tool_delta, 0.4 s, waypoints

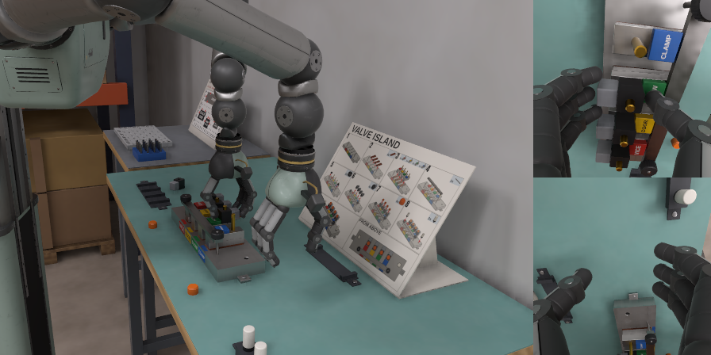R 56 379 748, 0 100 1, -92 0 -40, 64, tips 0 -41 145, 23 40 146, 0 40 147, -23 40 146. L -75 441 1057, 0 100 1, -89 0 -46, 52, tips 0 34 145, 23 -28 146, 0 -36 147, -23 -28 146. Base. Camera 534, 1 32 95, 100 -4 0

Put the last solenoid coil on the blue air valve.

R500500500500500500501t500500500i500499500m500500500r500499500 L481499470500500498514t500509500i500488500m500495499r500488500 B500500500
